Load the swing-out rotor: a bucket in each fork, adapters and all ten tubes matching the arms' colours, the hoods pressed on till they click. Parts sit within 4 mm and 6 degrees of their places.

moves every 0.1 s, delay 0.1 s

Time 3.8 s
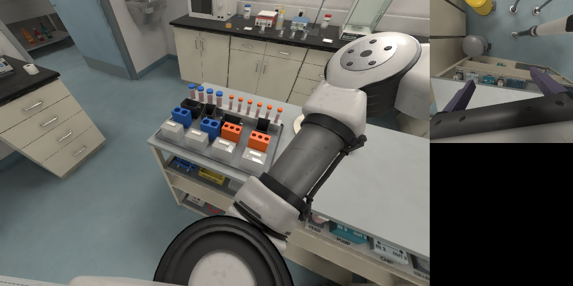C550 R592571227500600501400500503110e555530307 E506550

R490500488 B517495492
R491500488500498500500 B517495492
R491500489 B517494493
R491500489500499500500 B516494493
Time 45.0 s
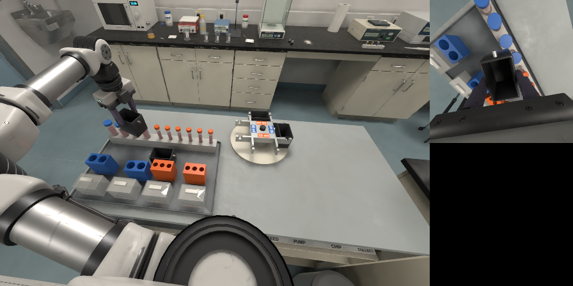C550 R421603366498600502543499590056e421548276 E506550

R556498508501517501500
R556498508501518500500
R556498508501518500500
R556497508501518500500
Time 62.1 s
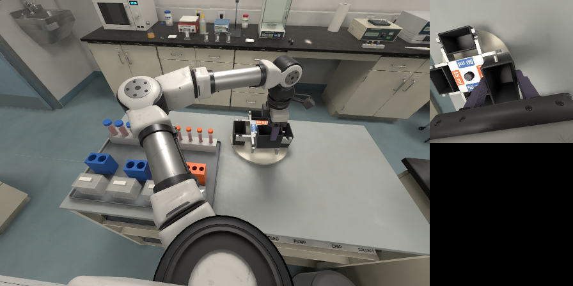C550 R553613356510600499494499400056e461556327 E506550

R499508500
R499507499
R497506500
R498506500
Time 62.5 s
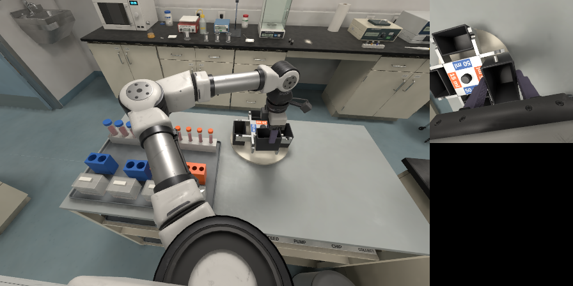C550 R552616356510600498493498400056e461558328 E506550

R499507500
R502512500500500504500
R505520499501500509500
R505527499501500510500
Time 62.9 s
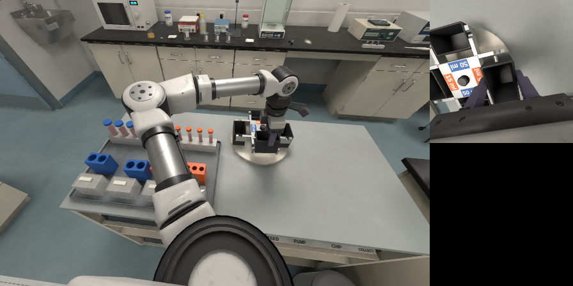C550 R553621356506600498493498400056e462559329 E506550

R502530500
R500527500
R500521499
R500512500
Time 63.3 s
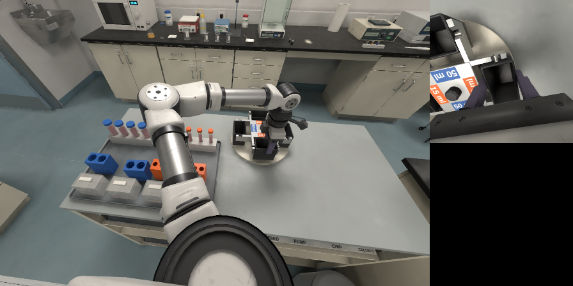C550 R553632356499600498493498400056e468562332 E506550

R500505500
hold
hold
R500501500500500500510
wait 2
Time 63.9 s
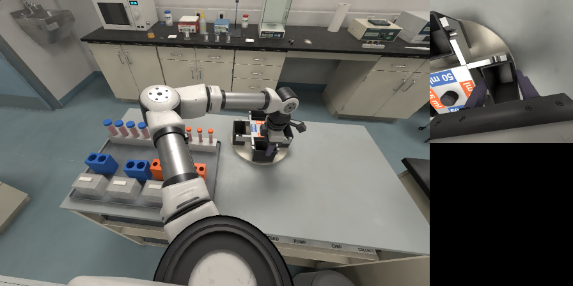C550 R554635356500600499493499400056e468564332 E506550

hold
hold
hold
R499493499
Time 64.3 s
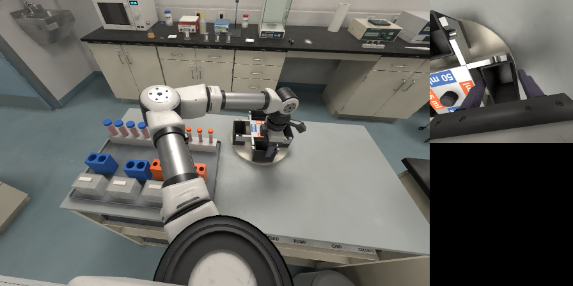C550 R553635356500600499493499400066e468564332 E506550

R498481499
R494472498
R489470496500500500503
R478475492
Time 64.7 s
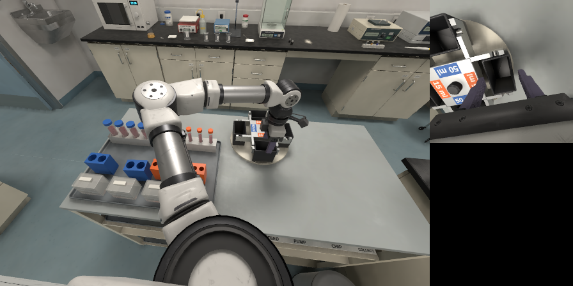C550 R552627355500600499493499400066e466560331 E506550

R465483488499501500500
R456492485
R453500483500501500500
R452504482
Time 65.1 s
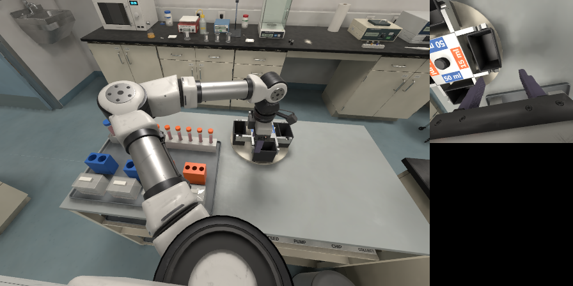C550 R536621350500600499492499400069e454556323 E506550

R451505482500501500500
R451505482
R451505483500501501500e464507460
R452505483
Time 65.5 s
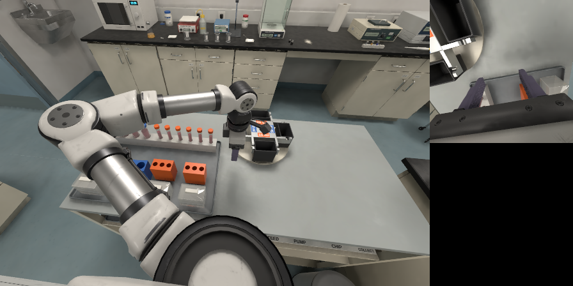C550 R518623343500600499491499400069e435557307 E506550

R452505482
R451505482499501500500
R451504482
R456504484500501500500
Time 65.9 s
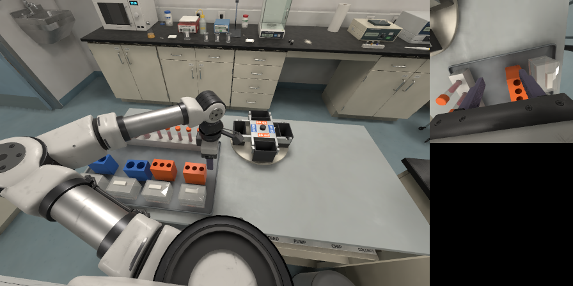C550 R495625334500600499489499401069e422560287 E506550

R466503487
R478502492
R490501497
hold
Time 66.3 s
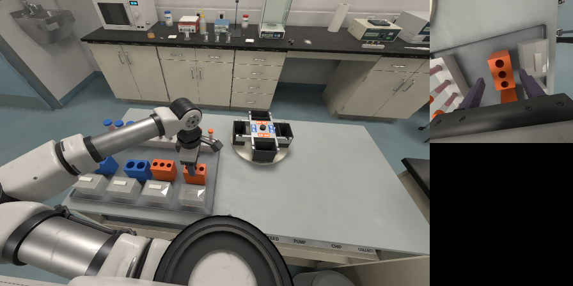C549 R482626330501600500489500401069e415562270 E506550

hold
hold
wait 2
R500501500
hold
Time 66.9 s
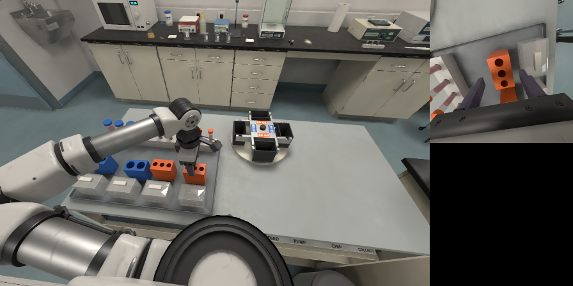C550 R482626330500600499489499401069e415562269 E506550

hold
hold
R500508500500500501500
R500516499500501501500
R500518499
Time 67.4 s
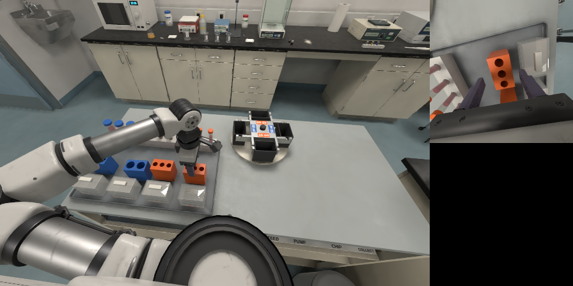C549 R482628330500600499489499401069e415562270 E506550

R499515500
R499508500
hold
hold
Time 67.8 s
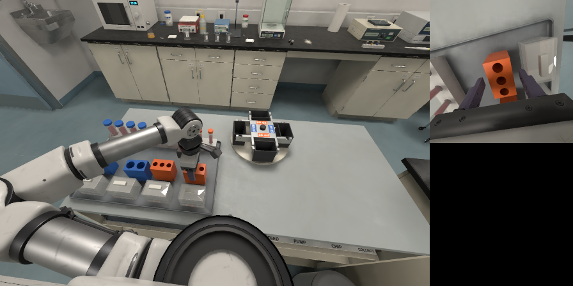C550 R482634329499600499488499401069e415565270 E506550

R500500500500500500460
R500500500500500500460
R500500500500500500460
R500500500500500500460
R500500500500500500460
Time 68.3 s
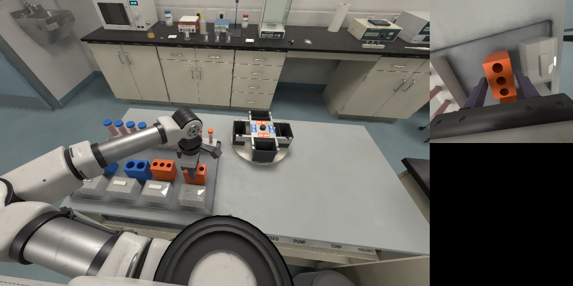C550 R482634329499600499488499401049e415565270 E506550

R500500500500500500490
R500500500500500500490
R500500500500500500490
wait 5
R501486502
R503472503
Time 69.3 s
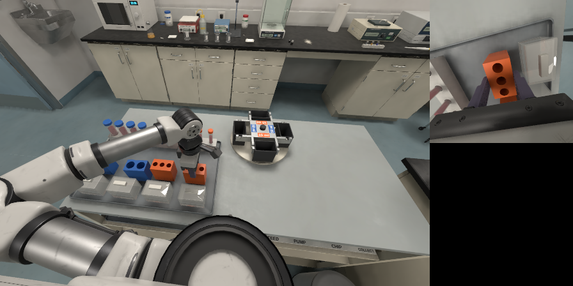C550 R482633329499600499488499401046e415565270 E506550

R507466507
R513468512
R522471522500499500500
R530476531
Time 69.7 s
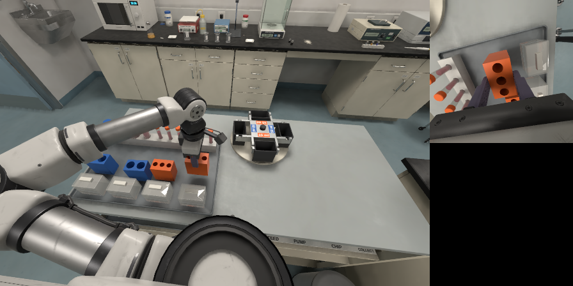C550 R486620333499600499488499401046e417559274 E506550

R535482537
R538487539
R539489540500499500500
R538490540
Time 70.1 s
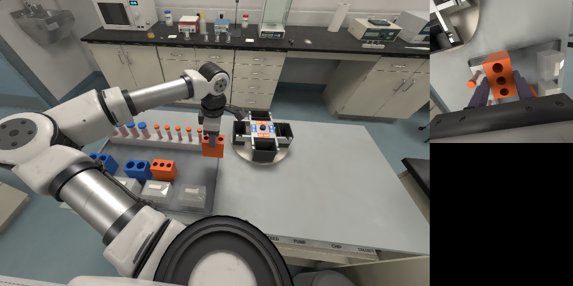C550 R501612349499600499489498401046e427553294 E506550

R538490540501499499500
R538490540
R537489539501499500500
R537489539
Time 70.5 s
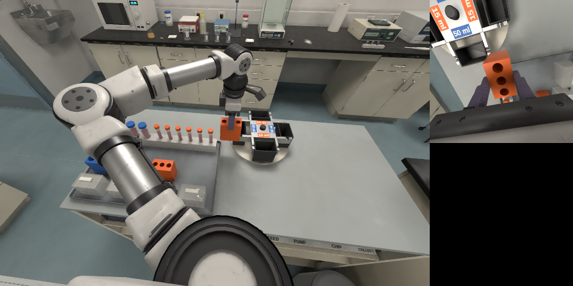C550 R517608366500600499491499400046e442551312 E506550

R538490540501499500500
R538490540
R537490540
R537490540501499500500
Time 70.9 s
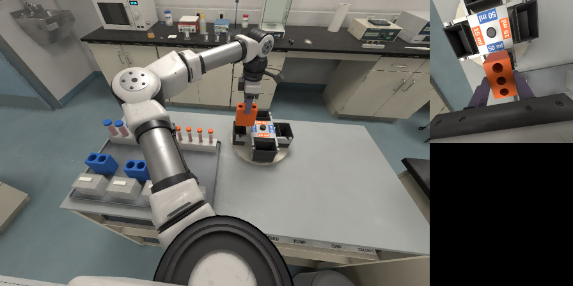C550 R534604383499600499492499400046e461551326 E506550

R537491540
R536494539501499500500
R531504534
R524516527
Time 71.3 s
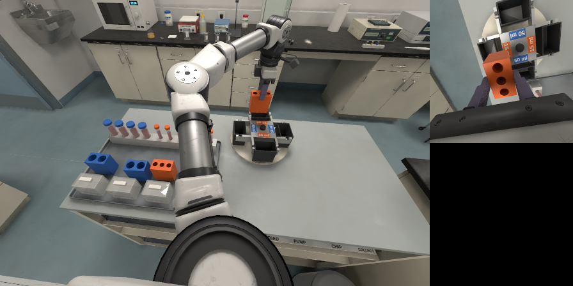C550 R550601400499600499493499400046e485552335 E506550

R513524517
R505526509
R500517503
hold
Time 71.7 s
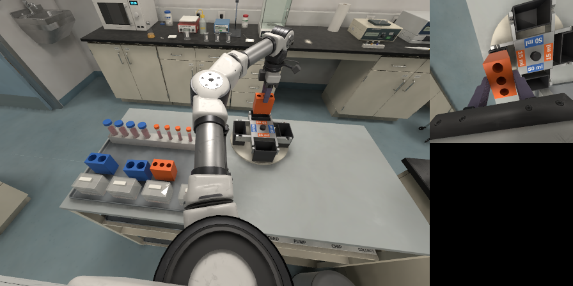C550 R555610406499600499493499400046e497558338 E506550

R499500500
hold
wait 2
R499504500500499500500
R499508500
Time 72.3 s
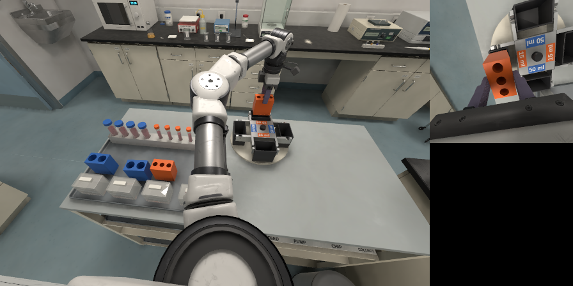C550 R555611406499600500493500400046e497558338 E506550

R499511500
R500513500
R500519499
R500525499
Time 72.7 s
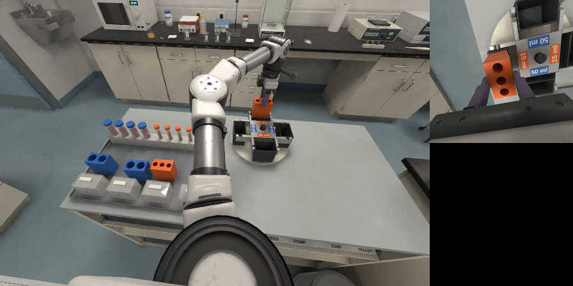C550 R555616406499600500494500400046e496561338 E506550

R499528500
R499527500
R500522500
R500515500
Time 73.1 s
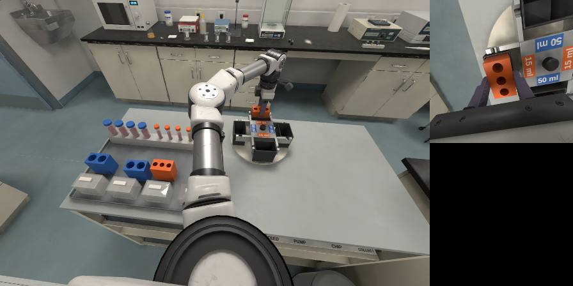C550 R555628406499600499494499400046e494566339 E506550

R500508500
hold
hold
R500501500500500500512
hold
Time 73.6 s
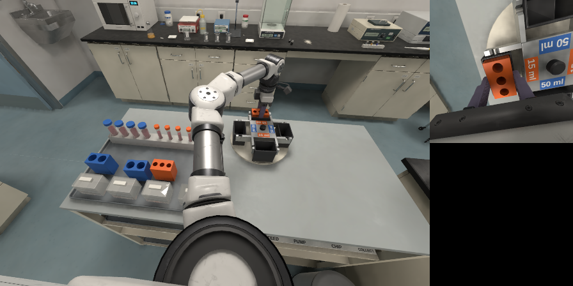C550 R555631406499600499494499400046e495568339 E506550

hold
hold
hold
hold
R499492500
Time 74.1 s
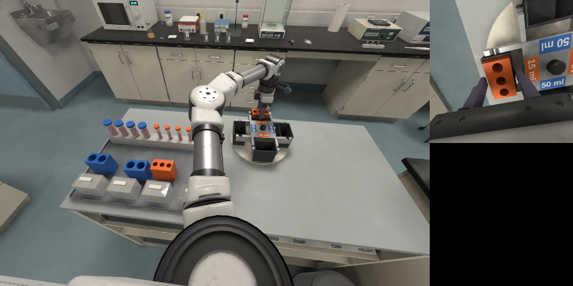C550 R555631406499600499494499400058e495568339 E506550

R498479499
R494470496500500500510
R488469492
R477474487
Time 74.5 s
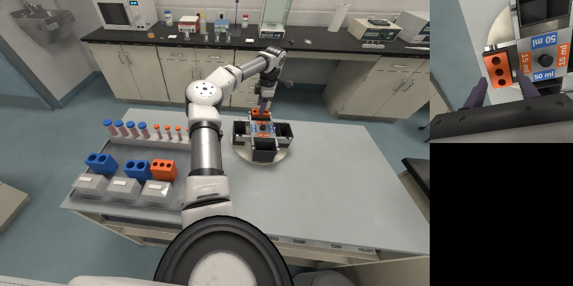C550 R553624405499600500494500400058e493564339 E506550

R464483481
R456491476
R452498473
R452501472
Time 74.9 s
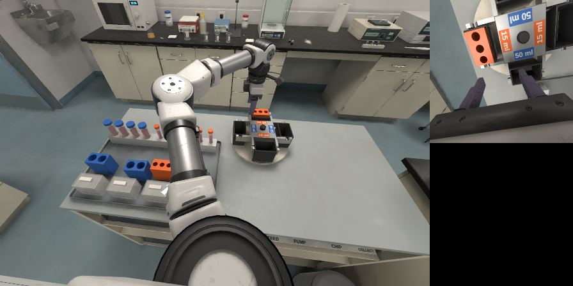C550 R537616396499600500494500400068e476558334 E506550

R452502472
R452502472
R451502473
R451502473
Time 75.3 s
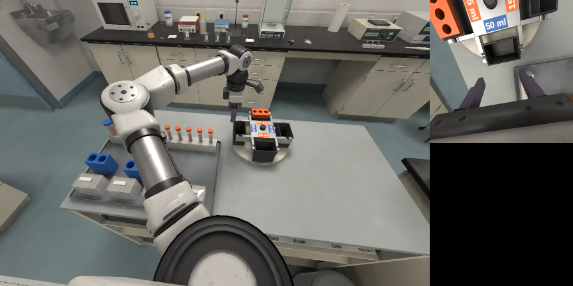C550 R517616384499600500494500400068e454556323 E506550

R451502473
R452502472
R452502472
R452501473
